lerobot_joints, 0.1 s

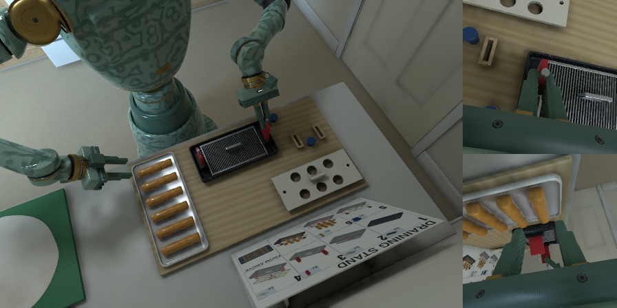R joints 46 92 -72 122 135 -37 -66, 354 -298 97, 24 68 -70, -94 33 0, 39. L joints 53 34 -63 115 52 -89 -105, 530 94 107, 62 -22 -75, -34 -94 0, 7. Torso joints 318. Base. Camera 843 -305 912, -34 28 -89, 68 73 -3
{"right_j1.pos": 45.7, "right_j2.pos": 92.5, "right_j3.pos": -71.8, "right_j4.pos": 121.8, "right_j5.pos": 134.6, "right_j6.pos": -37.3, "right_j7.pos": -65.6, "right_grip.pos": 35, "left_j1.pos": 53.3, "left_j2.pos": 34.4, "left_j3.pos": -63.2, "left_j4.pos": 115.2, "left_j5.pos": 51.6, "left_j6.pos": -88.9, "left_j7.pos": -104.6, "left_grip.pos": 6, "t1.pos": 318.0, "forward.pos": 0.0, "left.pos": 0.0, "turn_left.pos": 0.0}

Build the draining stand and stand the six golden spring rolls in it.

{"right_j1.pos": 45.7, "right_j2.pos": 92.5, "right_j3.pos": -71.8, "right_j4.pos": 121.8, "right_j5.pos": 134.6, "right_j6.pos": -37.3, "right_j7.pos": -65.6, "right_grip.pos": 35, "left_j1.pos": 52.9, "left_j2.pos": 34.3, "left_j3.pos": -63.4, "left_j4.pos": 115.0, "left_j5.pos": 50.8, "left_j6.pos": -88.3, "left_j7.pos": -104.7, "left_grip.pos": 0, "t1.pos": 317.9, "forward.pos": 0.0, "left.pos": -0.1, "turn_left.pos": 0.0}
